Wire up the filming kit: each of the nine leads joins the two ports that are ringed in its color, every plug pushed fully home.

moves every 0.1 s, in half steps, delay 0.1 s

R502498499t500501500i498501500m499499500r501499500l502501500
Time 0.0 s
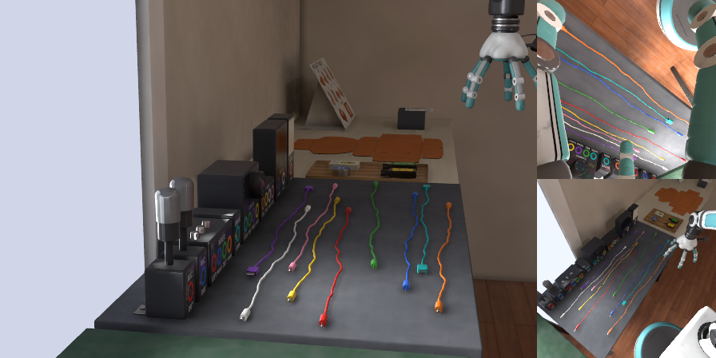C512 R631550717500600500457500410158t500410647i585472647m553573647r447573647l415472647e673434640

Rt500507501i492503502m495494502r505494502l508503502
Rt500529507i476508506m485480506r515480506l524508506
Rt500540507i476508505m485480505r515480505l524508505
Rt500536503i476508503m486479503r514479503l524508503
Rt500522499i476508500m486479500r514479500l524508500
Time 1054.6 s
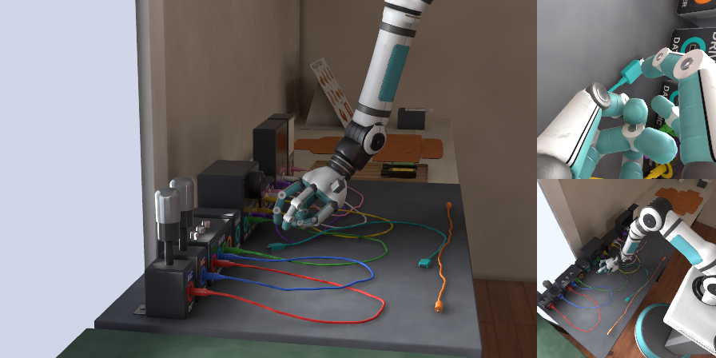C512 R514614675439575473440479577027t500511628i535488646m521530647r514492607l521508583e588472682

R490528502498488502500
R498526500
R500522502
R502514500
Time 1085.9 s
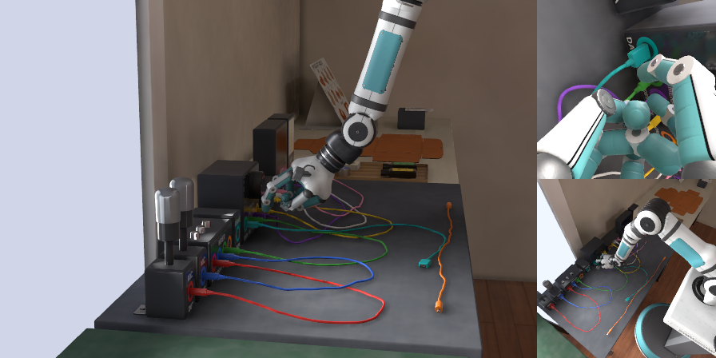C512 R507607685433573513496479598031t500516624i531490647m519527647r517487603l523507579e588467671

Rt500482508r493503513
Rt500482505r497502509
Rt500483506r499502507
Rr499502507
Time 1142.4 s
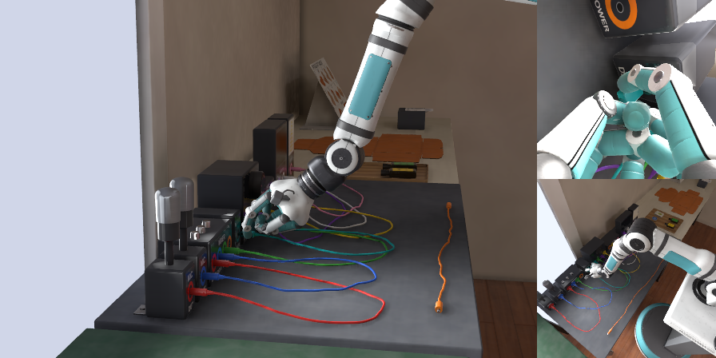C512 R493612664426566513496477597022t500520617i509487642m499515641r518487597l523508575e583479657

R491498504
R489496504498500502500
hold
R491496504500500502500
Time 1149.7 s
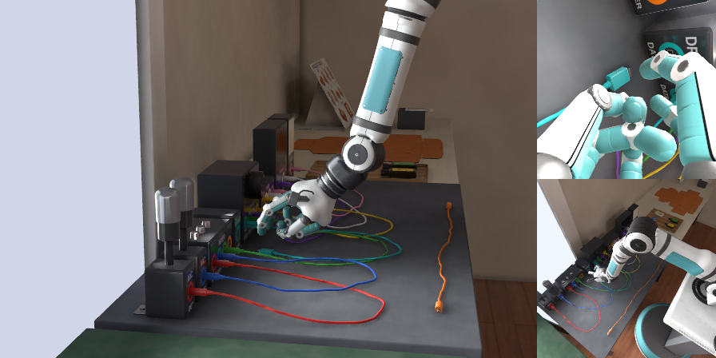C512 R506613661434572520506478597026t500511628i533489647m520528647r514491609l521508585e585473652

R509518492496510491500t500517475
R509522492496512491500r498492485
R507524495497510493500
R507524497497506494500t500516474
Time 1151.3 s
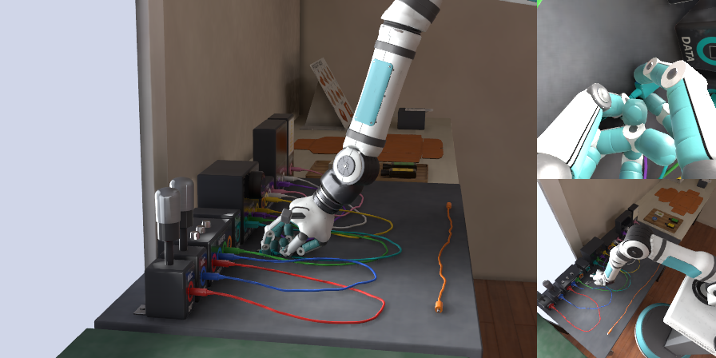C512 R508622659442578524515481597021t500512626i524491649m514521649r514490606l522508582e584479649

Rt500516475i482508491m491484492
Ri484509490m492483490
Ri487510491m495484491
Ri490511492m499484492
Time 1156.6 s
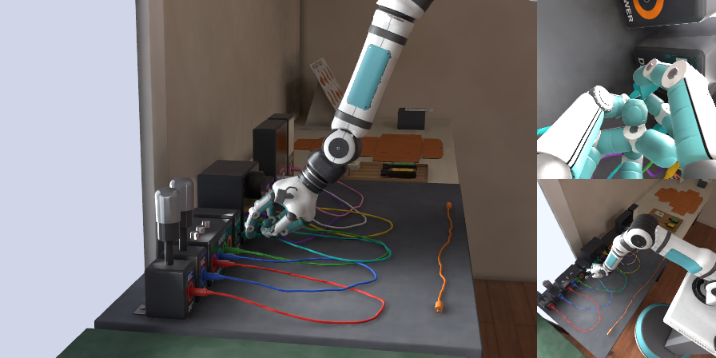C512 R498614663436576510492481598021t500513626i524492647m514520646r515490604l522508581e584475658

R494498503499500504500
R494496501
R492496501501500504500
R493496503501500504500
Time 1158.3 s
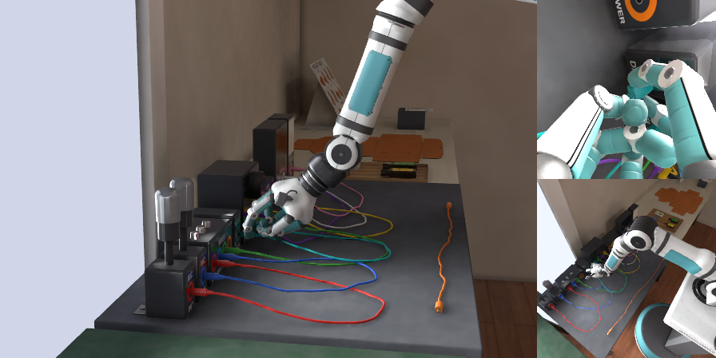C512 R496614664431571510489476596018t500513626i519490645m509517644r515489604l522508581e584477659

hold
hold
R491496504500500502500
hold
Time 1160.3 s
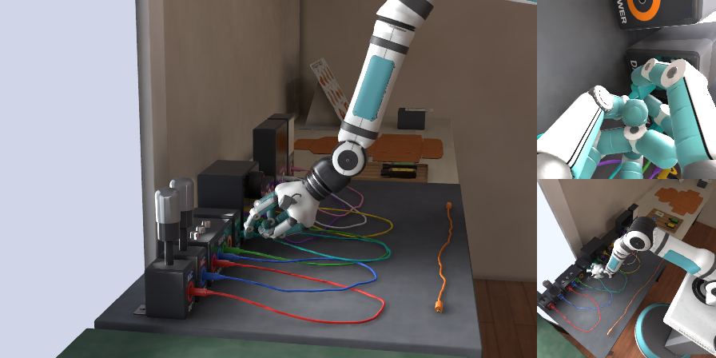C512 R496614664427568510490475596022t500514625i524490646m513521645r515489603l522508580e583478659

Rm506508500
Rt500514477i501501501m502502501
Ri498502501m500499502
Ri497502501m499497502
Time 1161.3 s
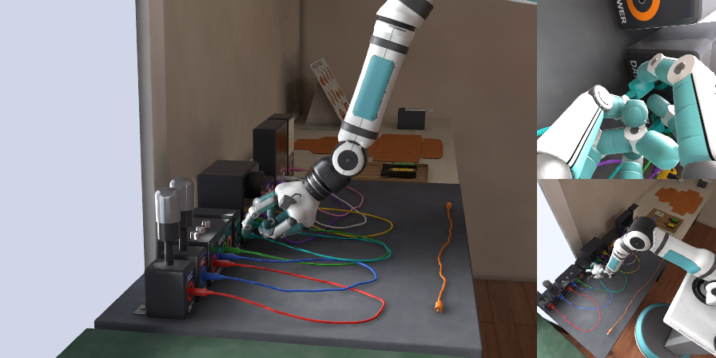C512 R496614664427568510490475596027t500514624i529490646m518525646r515489603l522508580e583478659

R515498495497504493500
R519498494496506489500
R521500494495508487500
R517504495495506487500
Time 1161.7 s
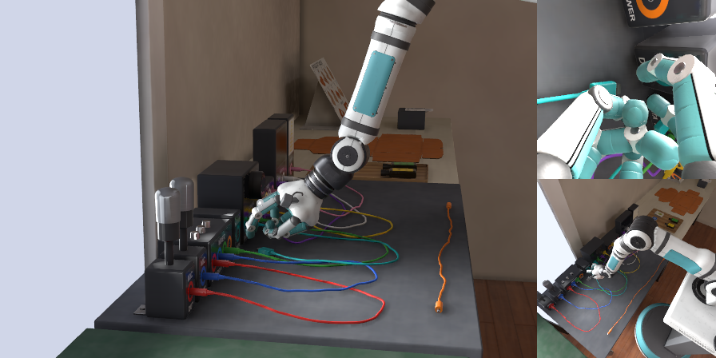C512 R499615663432573511492478597027t500514625i529490646m518525646r515489603l522508580e584476658

R512508498496504489500
hold
R502502502t500514477
hold
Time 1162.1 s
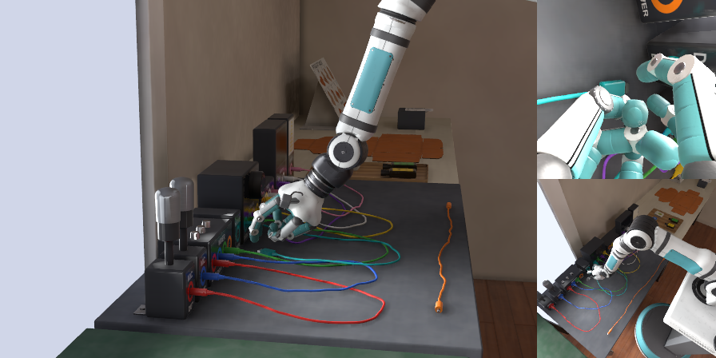C512 R501616663437577511493480598027t500514624i529490646m518525646r515489603l522508580e584476657

Rt500514476
R502496500i504499500m502503500
hold
hold
Rt500514477
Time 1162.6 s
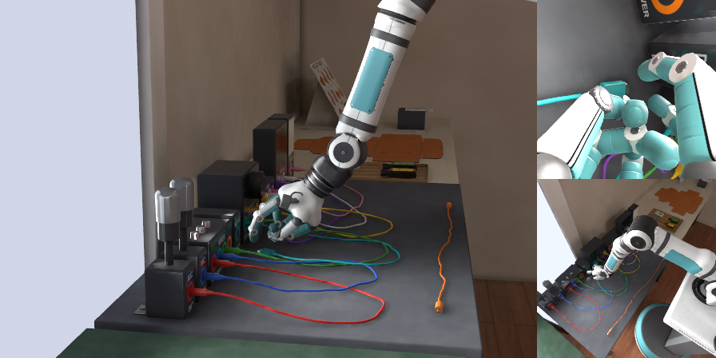C512 R501616662437577511493480598028t500514624i531489646m519527646r515489602l522508579e584475657

hold
hold
Rt500514476
hold
Rt500514475
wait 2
R504498499500506500500
R507500497500512500500
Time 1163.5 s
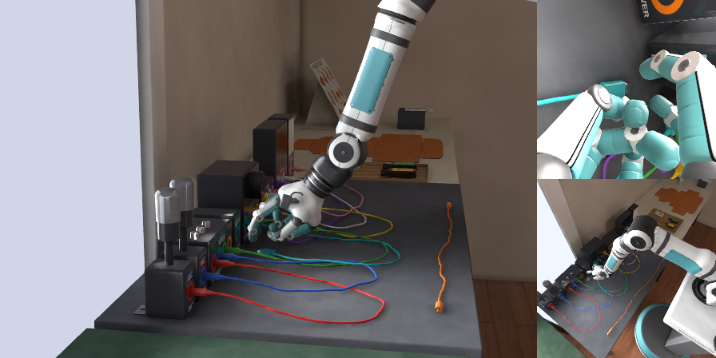C512 R501616662437577511493480598029t500514624i533489646m520528647r516489602l522508579e584475657

R512502490500520500500
R516502487500526500500
R519502484500530500500
R519504484500534502500
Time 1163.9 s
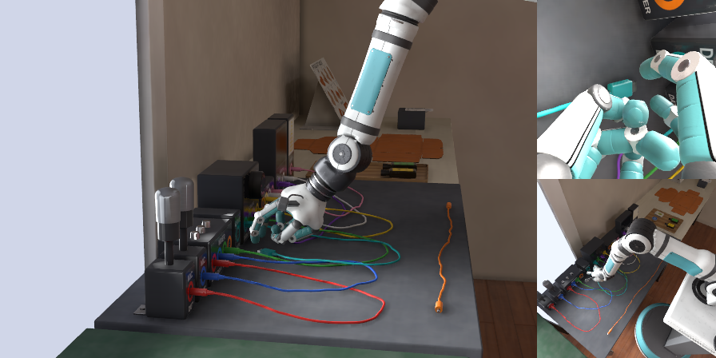C512 R504617660440577521509480598029t500514625i533489646m520528647r516489602l522508579e584476650

R519504484500534502500
R518506486500532500500
R514510489500528500500
R513514492500520500500
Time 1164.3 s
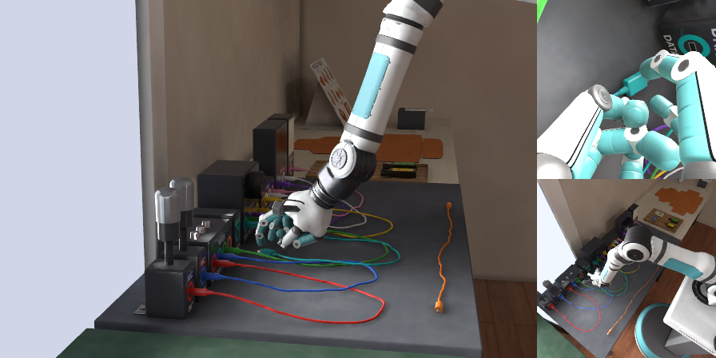C512 R507618657445577534530480593029t500514625i533489646m520528647r516489602l522508579e585478644

R509518496500510500500
R504520501500504500500
R502514502
hold
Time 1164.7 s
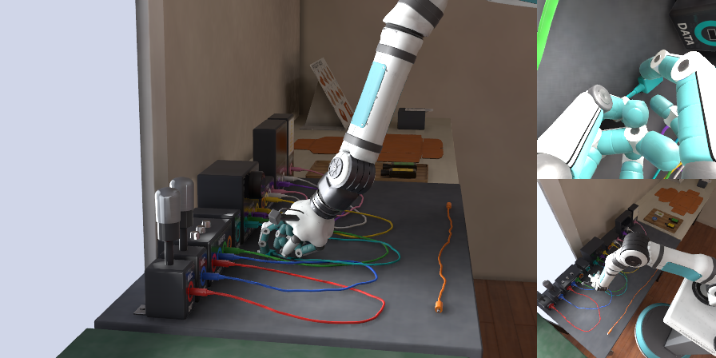C512 R509623656449577539539480590029t500514625i533489646m520528647r516489602l522508579e584482641

hold
hold
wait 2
R502498500
hold
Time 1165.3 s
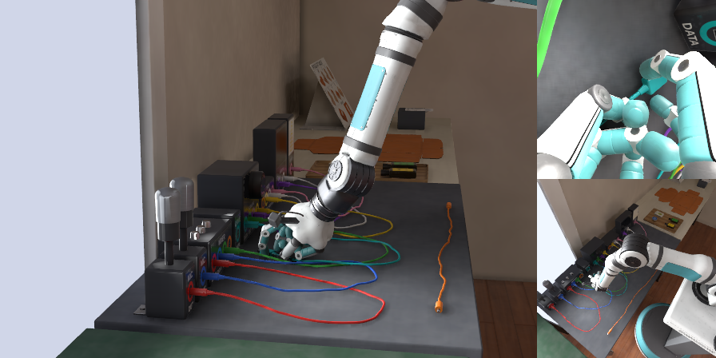C512 R509623656449577539539480590030t500514625i533489646m520528647r516489602l522508579e584483641

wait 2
R504496501
hold
R504498499
hold
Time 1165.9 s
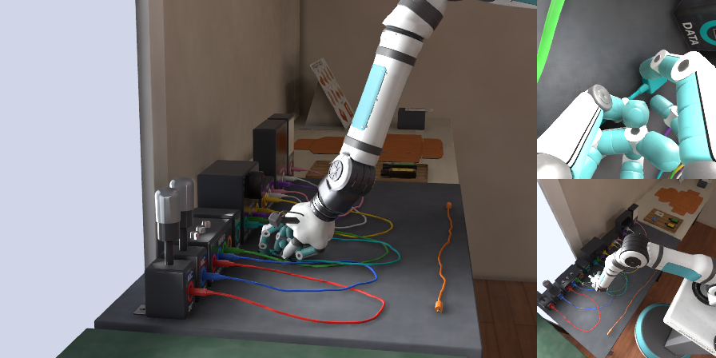C512 R509623656449577539539480590030t500514624i533489646m520528647r516488602l522508579e584483641

hold
hold
Ri490504501m494491501
hold
Ri489504500m493490500
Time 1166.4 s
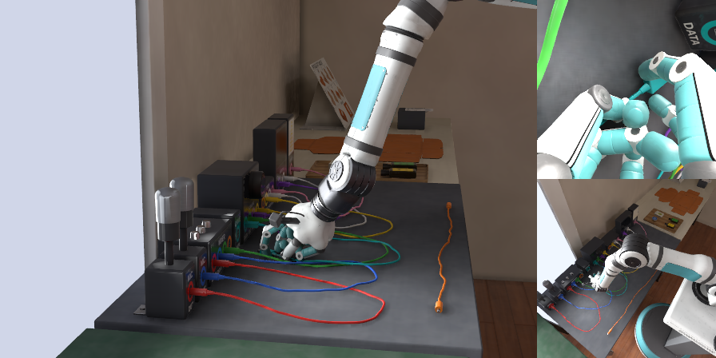C512 R509623656449577539539480590026t500515624i527491648m517524648r516488601l523508579e584483641

Ri488504499m492489498
Ri486504497m491487496
Ri484505495m491487495
Ri481507492
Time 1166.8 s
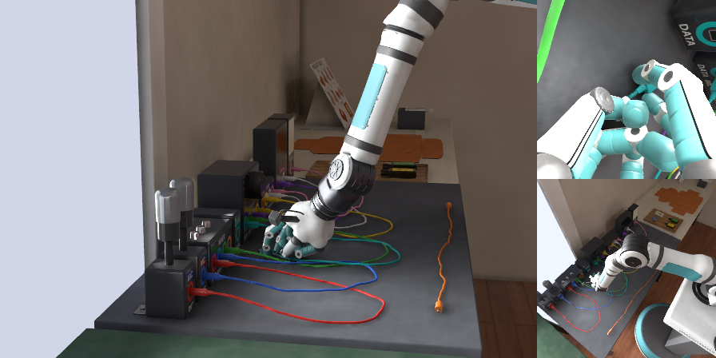C512 R508622656448576539539480590024t500515622i522491649m513520649r516488601l523508578e584482641

Rt500513478i481509490
Ri483509490
Ri487509492
Ri490509493
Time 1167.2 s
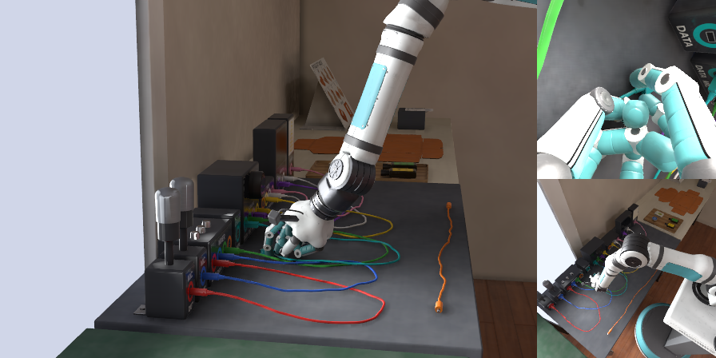C512 R508622656448576540539480590022t500515623i519493648m511520649r516488601l523508578e584482641

Ri493509494
Ri495509495
R510506500i496509495
R510506498t500512479i496510495
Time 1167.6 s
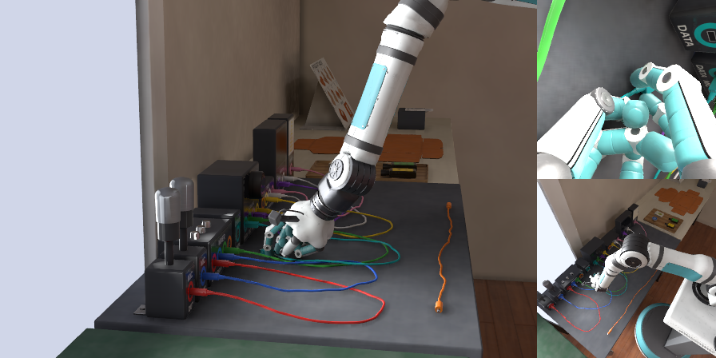C512 R509622656448576540539480590023t500516623i521492648m513519649r516488601l523508578e584482641

Ri496511494
R508504499t500512477i494512493
Ri492513493
R506504501i489514493
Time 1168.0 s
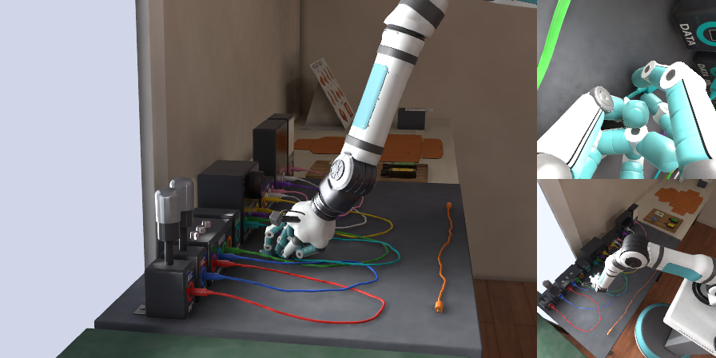C512 R509622655448576540539480590023t500515623i521493646m512520649r516488601l523508578e584482640

Ri488514493
Ri505505497m502502499
Ri512503498m507508499
Ri511502499m507507499
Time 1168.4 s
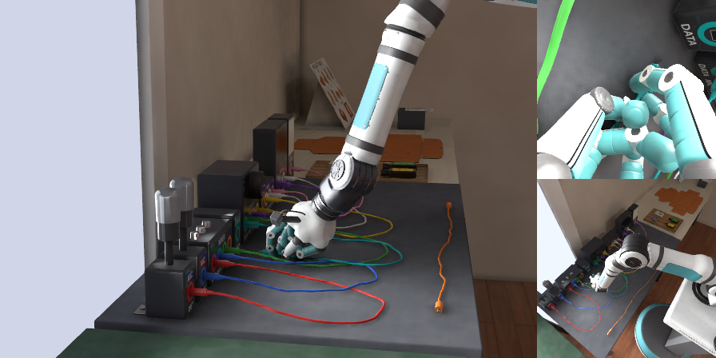C512 R509622655449576539539480590025t500515622i519496644m514522649r516488601l523508578e584482640

Ri510497498m507508498
Ri511492502m504506501
Ri507492503m501502501
R502498502m501500500
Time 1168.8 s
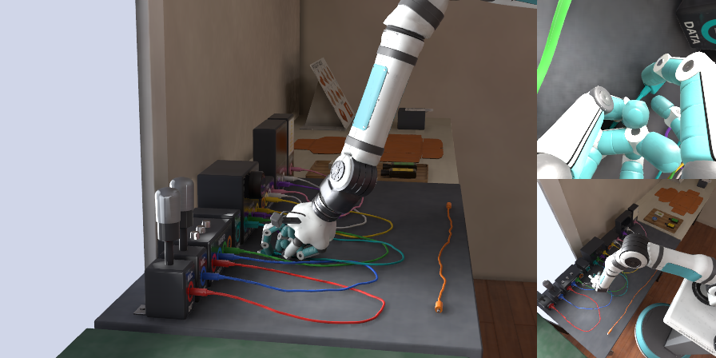C512 R510623655449577539539480590033t500515622i535490645m521531648r516488601l523508578e584482641

Ri500498502
hold
Rm500500499
Rm500500499
hold
Rt500513477
R502498502500498500500
R503496506500492500500
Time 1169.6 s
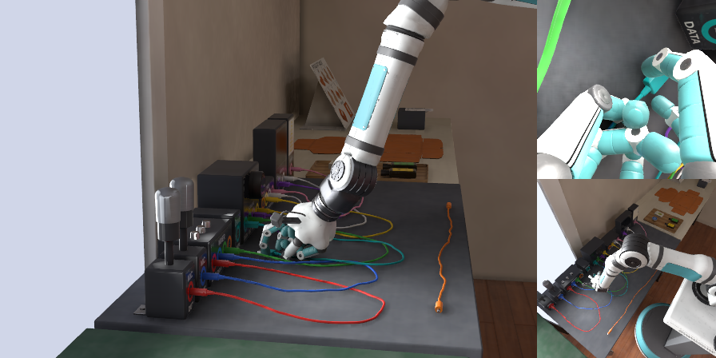C512 R510623655449577539539480590032t500515623i535488647m521530647r516488600l523508578e584482641

R506494509500484500500
R506496511500480500500
R504498509500482500500
R503500507500486500500
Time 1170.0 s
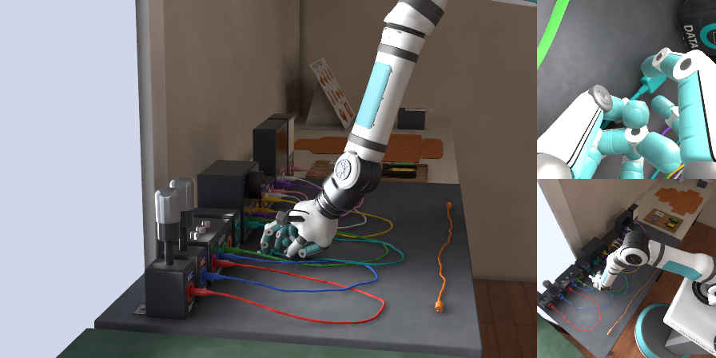C512 R510623657445577533528480594032t500515624i535488647m521530647r516488600l523508578e584480644

R503502504500492502500
hold
hold
Ri498501500m499498500
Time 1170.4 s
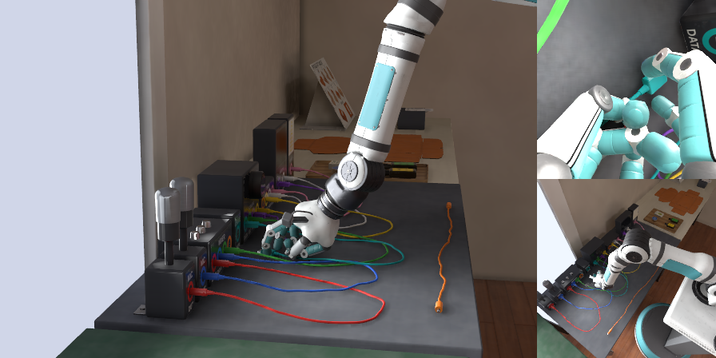C512 R510623657443576530524480595032t500515624i535488647m521530647r516488600l523508578e584481645

Ri490503501m494491501
hold
Ri489504500m493490500
Ri491503499m495492499
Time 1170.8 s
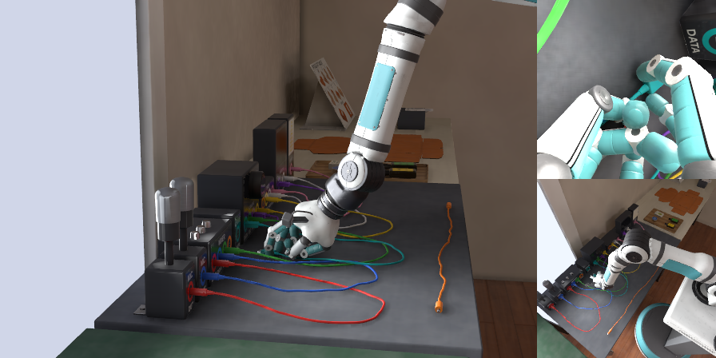C512 R510623657443576530524480595026t500515623i527491648m516523648r516488600l523508578e584481645

Ri487505497m491488497
Ri486506496m491487495
R504502501i485507495m490484493
Ri483509493m490481491
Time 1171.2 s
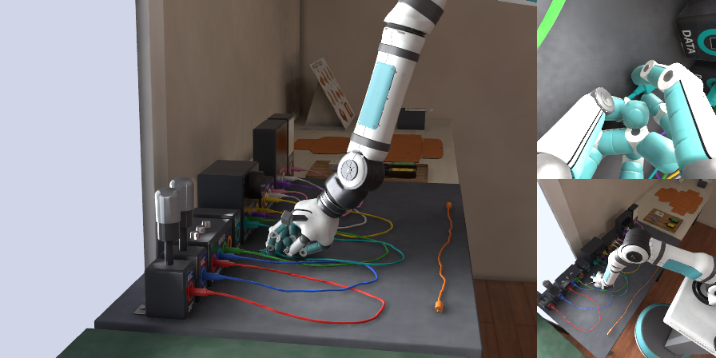C512 R509622657442576531524480595024t500516622i521491649m512520649r516488600l523508578e584480645

Ri482511490m492480489
Ri485512490m495480489
Ri488513491m499480490
Ri491515492m502479490
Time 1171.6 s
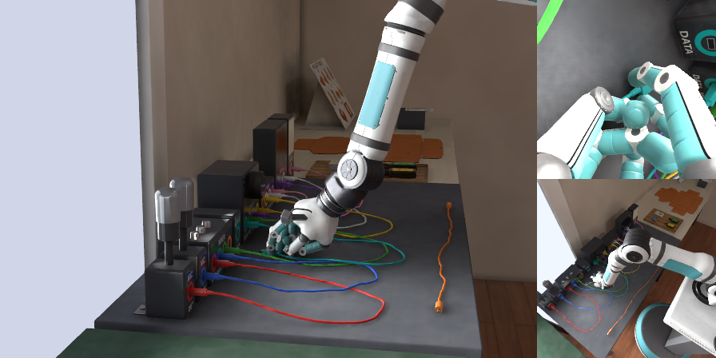C512 R509622657442575531524480595022t500516622i519491648m509518647r516488600l523508578e584480645

Ri492517492m504479490
R506504501i493519492
R506500501
R504494501
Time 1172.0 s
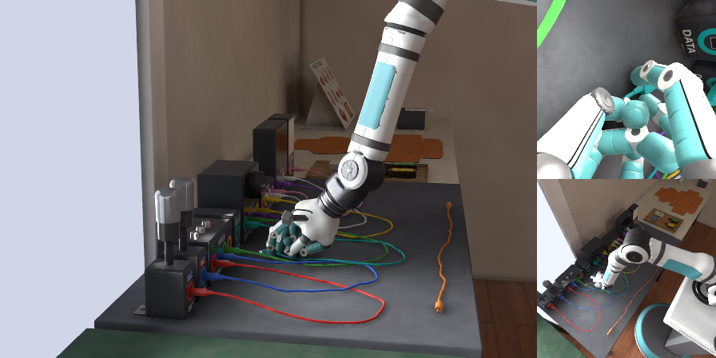C512 R510622657442576531524480595023t500516622i522491648m512518647r516488600l523508578e584480645

R504488501
R502482502
R502482502
R502488502i493494498m507510507
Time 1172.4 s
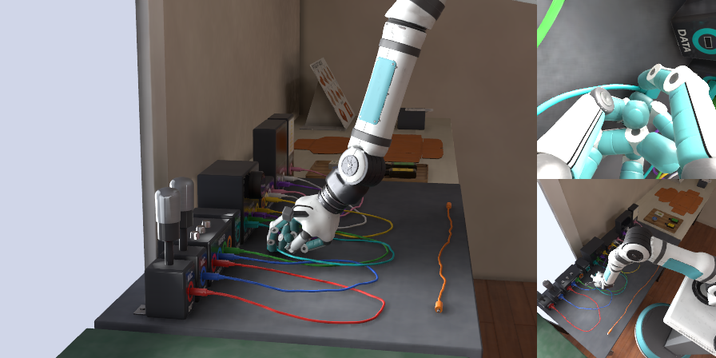C512 R510619657443576530523480595014t500516621i521506645m509500637r516488600l523508578e585477645

Ri497487502m503517510
Ri498489501
hold
Rt500499503i511496500m506509501r494497509
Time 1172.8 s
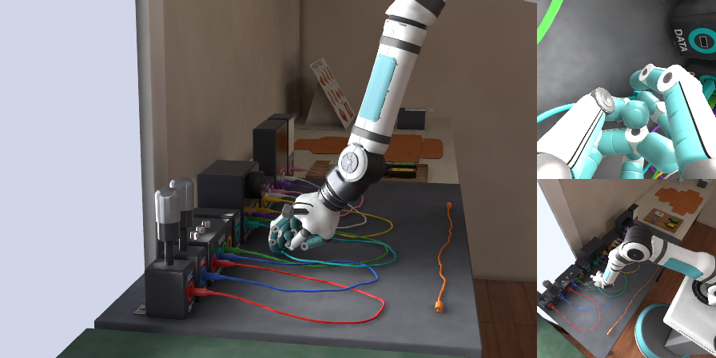C512 R510619657443576530524480595022t500516622i519494646m512516647r516488600l523508578e585477645

Rt500479520i511497500m506508499r492500513
Rt500479513i512496500m507509499r492501513
Rt500479510i509497500m506509500r494502512
Rt500480506r498502509
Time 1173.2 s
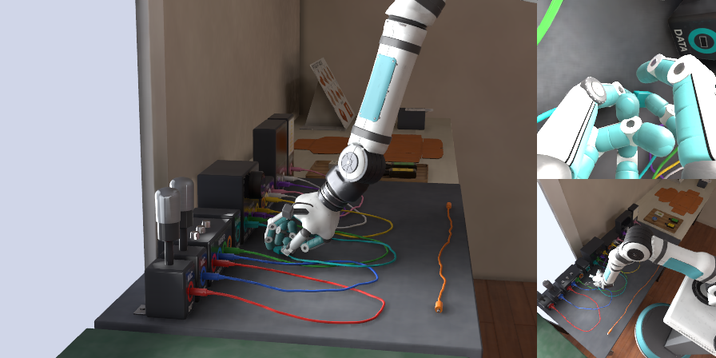C512 R510619657443576530524480595018t500495638i531490646m519526646r508489617l521507590e585477645

Rt500487503r499502508
Rt500494499r498502507
Rt500497500r498503507
Rt500493505r498503507
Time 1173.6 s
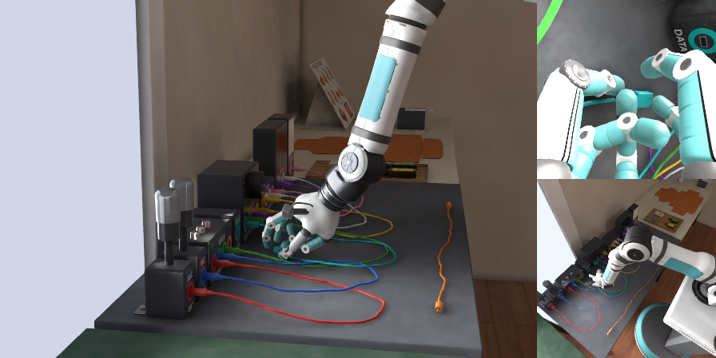C512 R510619657443576530524480595027t500482641i534489646m521530647r506491626l520507593e585477645

Rt500493506
Rt500494505
Rt500491505
Rt500488505
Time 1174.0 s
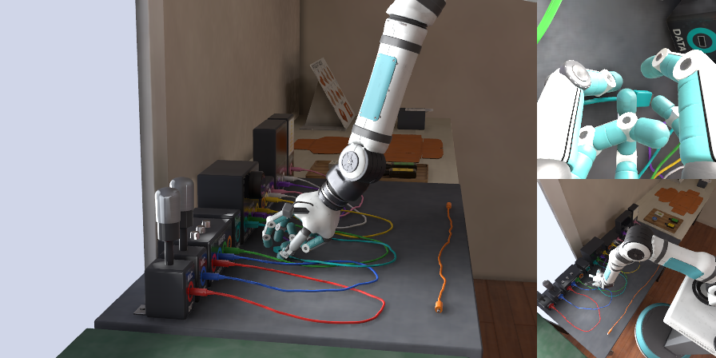C512 R510619657443576530524480595028t500479645i534489646m521530647r505493631l520507593e585477645

R500502502t500491504r504495490
Rt500495502r507490485
Rt500512501r507490485
Rt500519496r504493486
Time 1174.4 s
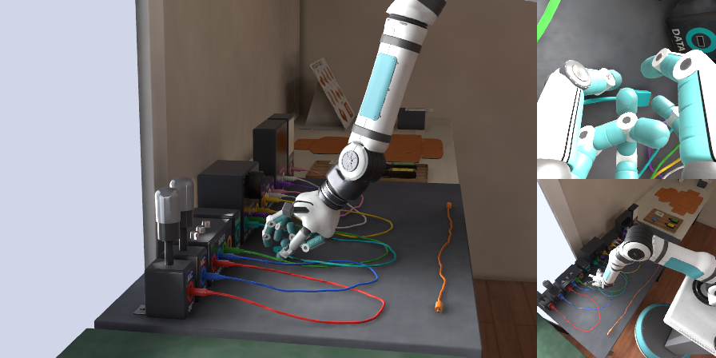C512 R510618657443576530523480595032t500481646i534489646m521530647r510487621l520506592e585477645

Rt500517496
Rt500511496r502496489
Rr502496489
Rr502496489
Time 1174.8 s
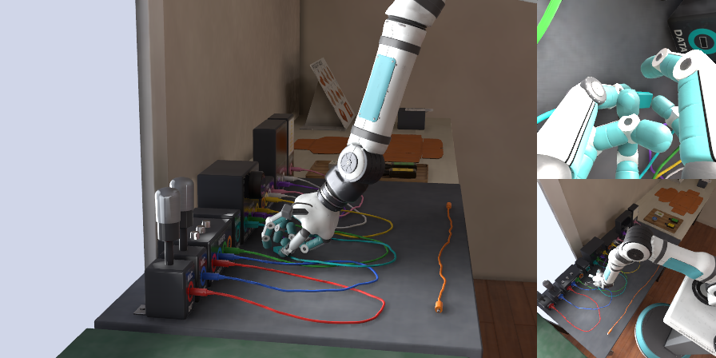C512 R510619657443576530524480595022t500497643i534489646m521530647r512486615l521506589e585477645

Rt500502499r501496488
Rr501496488
Rr501496488
Rr501496488
Rr501496488
Rr501496487
R500492500500504500500
R498488500500508500500r501496487
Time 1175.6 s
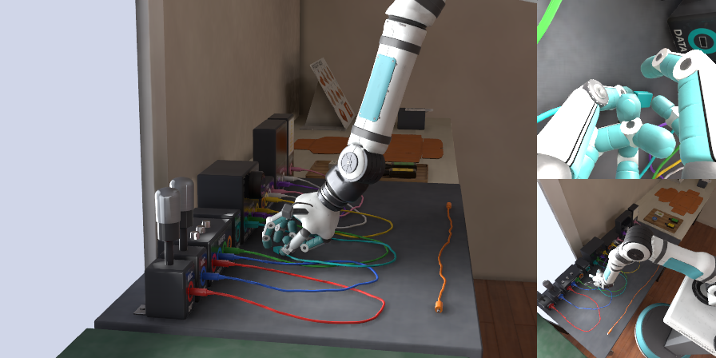C512 R510619657443576531524480595021t500499642i534489646m521530647r512487609l522507586e585477645

R496482499500512502500
R496480499501514504500r501496487
R496480499501514504500
R496484501502512502500
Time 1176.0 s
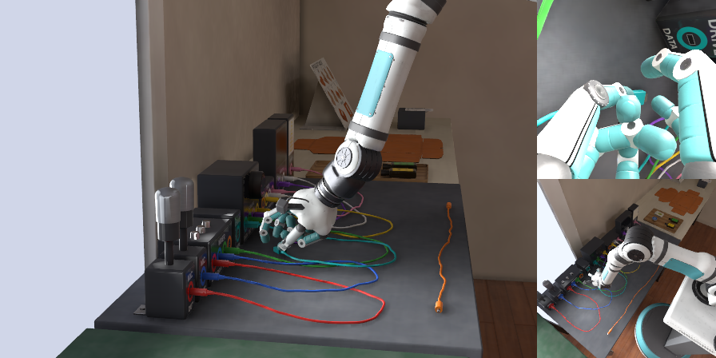C512 R509616657445575535532480593021t500499642i534489646m521530647r512487608l522507585e586476643

Rr501496487
R502498502500502500500
hold
R502498502
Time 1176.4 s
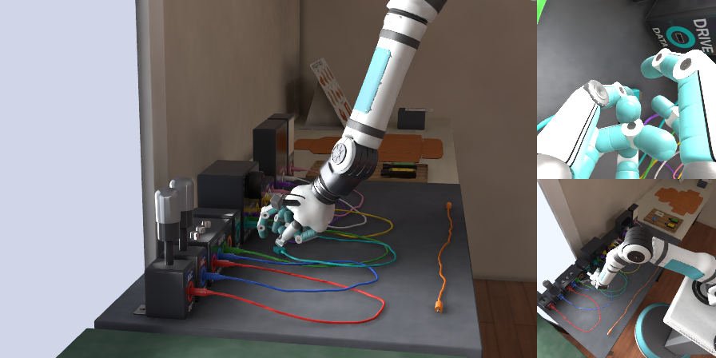C512 R508614657446575539537479591021t500499642i534489646m521530647r511487608l522507585e586475642

hold
R502498502500504500500
R502498502500510500500
R503496504500518500500
R503496506500526500500
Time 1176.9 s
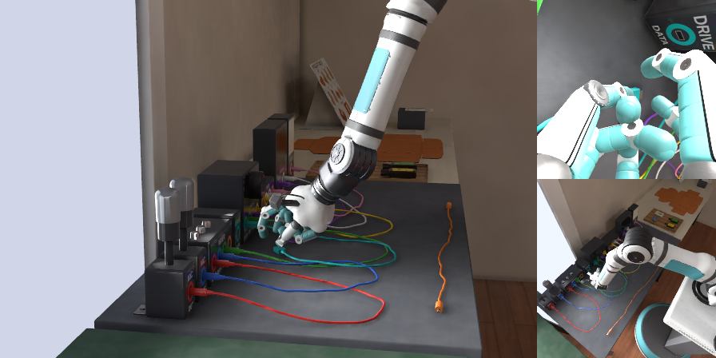C512 R508614657448575541540479589021t500499642i534489646m521530647r511487607l522507585e586476641

R503496507500532500500
R503496507500534500500
R503496507498536500500
R503496507498536500500
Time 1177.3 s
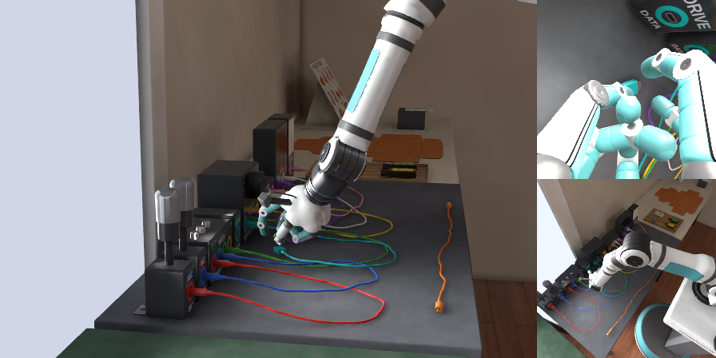C512 R509614659460575552561479576021t500499642i534489646m521530647r511487607l522507584e585480639

R503496507500534500500
R503498507500528500500
R503496506500520500500
R503496504500514500500
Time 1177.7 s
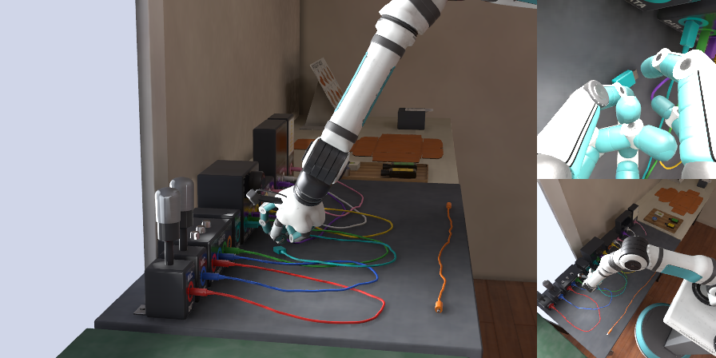C512 R510614660472575559576480562021t500499642i534489646m521530647r511487607l522507584e585483638

R502498502500508500500
hold
hold
Rt500510492
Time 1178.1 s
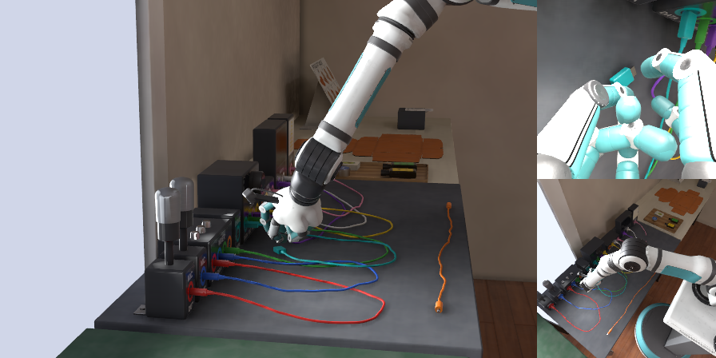C512 R510614660476575561580480556021t500499642i534489646m521530647r511487607l522507584e584485638

Rt500523475
Rt500526467
Rt500519469r501496487
Rt500517470r500496487
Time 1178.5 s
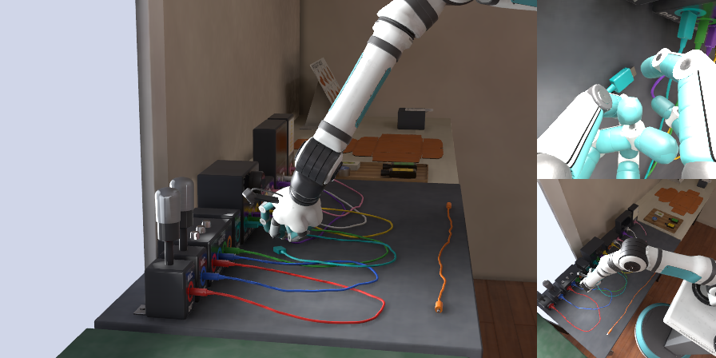C512 R510614660476575561580480556028t500512630i534489646m521530647r512487605l522508582e584485638

Rt500516471
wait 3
R506512497496496499500
R509526492493492497500
R511530492495492497500
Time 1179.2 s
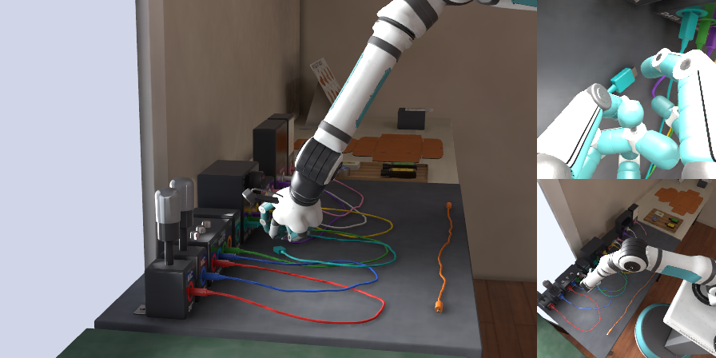C512 R510616660476577559579480558029t500513626i534489646m521530647r513487603l522508580e584485638

R507528495496494499500
R504526497
R502520500
R502510502
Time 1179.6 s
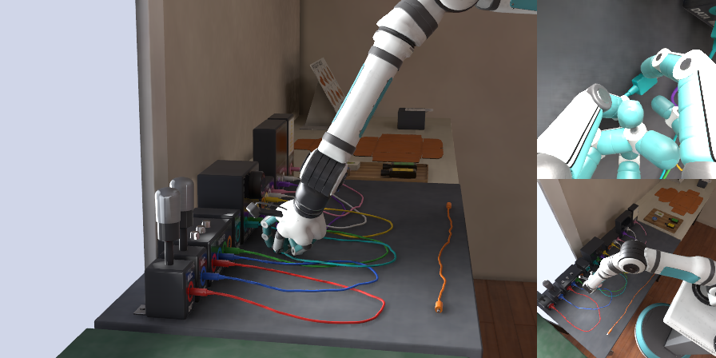C512 R511622658474578557577481561029t500513627i534489646m521530647r513487602l522508580e584489638

hold
hold
hold
Ri490504501m493490501
hold
